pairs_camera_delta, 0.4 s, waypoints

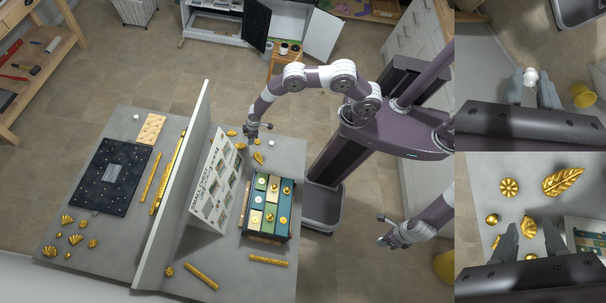R 122 -67 1370, -3 49 87, 8 87 -49, 42. L 628 359 1026, -3 49 87, 80 -51 32, 26. Base. Camera 1255, 3 -49 -87

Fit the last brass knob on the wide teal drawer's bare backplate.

R: position x=-10 y=-60 z=+84 rotation rx=+0.7 ry=-0.4 rz=-0.3 | L: position x=+0 y=+0 z=+0 rotation rx=-0.1 ry=+0.0 rz=+0.0 grip=-24 | base forward=+0 left=+0 turn_left=+0.0
